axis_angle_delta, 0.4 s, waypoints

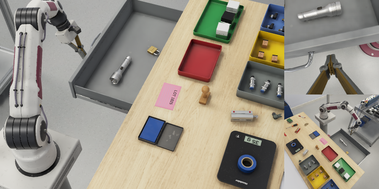R 610 136 59, 1 -41 -91, -100 -1 0, 0. Camera -525 -730 1534, 55 28 -79, 40 -92 -5

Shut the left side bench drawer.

position: 0.0 -1.1 -0.1; rotation: 0.77 -0.62 0.18 0.2
